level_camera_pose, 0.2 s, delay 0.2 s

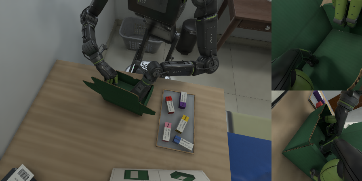R -132 749 426, -9 92 -38, 90 -9 -42, 10, tips 16 37 123, 23 62 125, 6 62 124, -10 43 58, -22 41 53. L 13 782 355, -1 100 -1, 73 1 68, 76, tips 14 1 124, 24 -90 125, 6 -90 125, -10 -41 62, -22 -40 56. Base. Camera 798, 2 89 46, 100 -2 0
R467687356491592462590491458010t500500500i500500500m500500500r500500500l500500500 L503695339499600499573501568076t500500500i500500500m500500500r500500500l500500500 B500500500

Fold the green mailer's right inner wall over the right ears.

R467691357487593464589496456000t500506498i500496498m499496498r500500498l500501499 L504699340499600500573501568060t501493500i500501500m500500501
